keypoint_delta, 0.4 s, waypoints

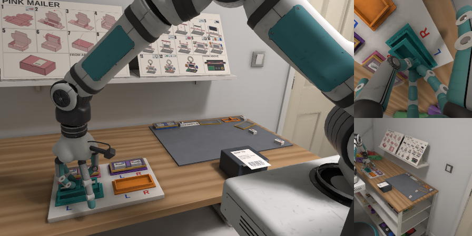R -254 389 543, -8 99 9, -94 -5 -35, 13, tips 0 -11 147, 101 -33 138, 9 13 147, -10 13 147, -101 -33 138. Base. Camera 453, 1 34 94, 100 -4 0

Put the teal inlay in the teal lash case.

R501509501488499493511501503t500505497i500500500m499496498r499497499l500500500 B500500500
